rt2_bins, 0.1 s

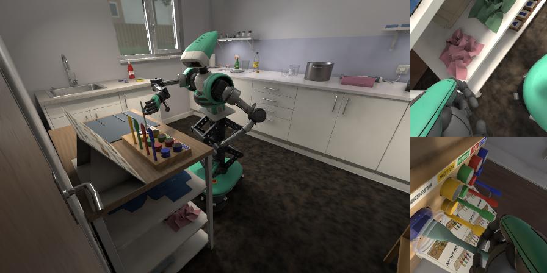R 564 195 1003, 96 12 -24, -12 99 -1, 1, tips 17 34 106, 18 56 109, 7 44 64, -10 43 56, -22 42 51. L 172 334 515, -43 0 -90, -90 0 43, 12, tips 17 -28 107, 18 -67 108, 6 -43 74, -10 -40 66, -22 -39 59. Base. Camera 669 1226 1347, -38 -80 -46, -90 44 -3

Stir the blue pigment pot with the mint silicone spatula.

0 136 131 129 128 128 128 255 128 128 128 128 128 128 128 128 128 128 128 128 128 128 128 128 128 128 128 128 128 223 128 128 128 128 128 128 128 128 128 128 128 128 128 128 128 128 128 128
